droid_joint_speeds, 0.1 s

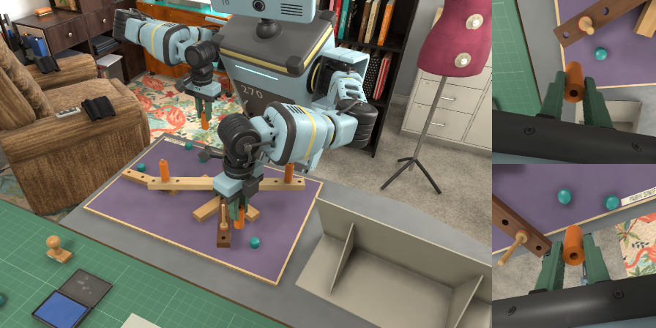R joints 138 29 -93 127 -70 85 91, 341 -77 169, 0 0 -100, 10 -100 0, 23. L joints 126 34 -88 64 94 -100 -65, 626 289 185, 0 0 -100, -100 9 0, 21. Torso joints 411. Base. Camera 1098 658 798, -63 -47 -62, -60 80 1

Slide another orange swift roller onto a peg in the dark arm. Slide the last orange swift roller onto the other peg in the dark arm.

[0.26, -0.53, 0.29, -0.55, 0.41, 0.22, -0.15, 0.99, 0.23, -0.31, 0.14, -0.16, 0.09, -0.29, 0.36, 0.99, 0.010, 0.000, 0.000, 0.00]
